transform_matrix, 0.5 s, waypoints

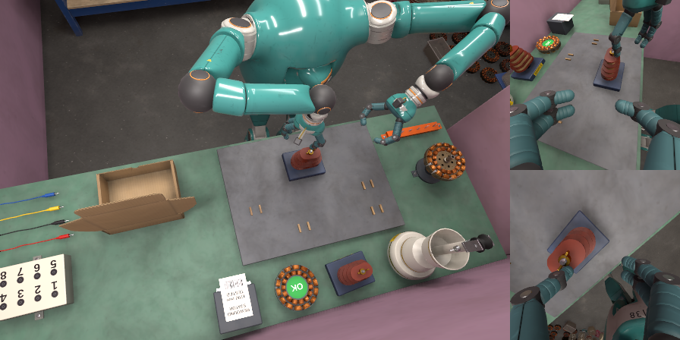R 367 -88 142, 1 0 -100, -67 -74 -1, 69, tips 0 -40 145, 12 46 147, -12 46 147. L 404 110 190, 27 -71 -65, -96 -26 -10, 53, tips 0 36 134, 12 -35 135, -12 -35 135. Base. Camera 742 -404 1062, -31 15 -94, 23 97 8
right matrix: 0.740 -0.672 0.008 0.367 -0.672 -0.740 0.003 -0.088 0.004 -0.007 -1.000 0.142; gripper: 0.069; thumb: 0.000 -0.040 0.145; index: 0.012 0.046 0.147; middle: -0.012 0.046 0.147
left matrix: 0.098 -0.959 0.266 0.404 -0.652 -0.264 -0.711 0.110 0.752 -0.104 -0.651 0.190; gripper: 0.053; thumb: 0.000 0.036 0.134; index: 0.012 -0.035 0.135; middle: -0.012 -0.035 0.135
base: 0.000 0.000 0.000

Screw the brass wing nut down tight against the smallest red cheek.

right matrix: 0.741 -0.671 0.009 0.368 -0.671 -0.741 0.004 -0.083 0.004 -0.009 -1.000 0.161; gripper: 0.077; thumb: 0.000 -0.048 0.145
left matrix: 0.098 -0.959 0.266 0.404 -0.652 -0.264 -0.711 0.110 0.752 -0.103 -0.651 0.190; gripper: 0.054
